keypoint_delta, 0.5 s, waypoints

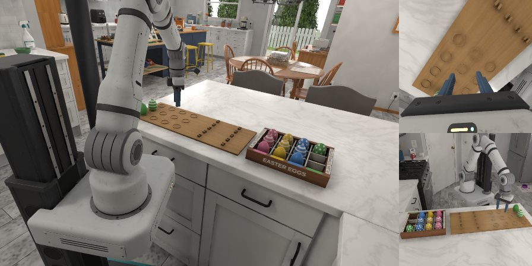R -81 382 978, 1 100 -1, 23 -1 -97, 50. Base. Camera 475, 3 48 87, 100 -6 0

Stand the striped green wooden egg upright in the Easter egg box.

R371500580499500502499501502 B500500500
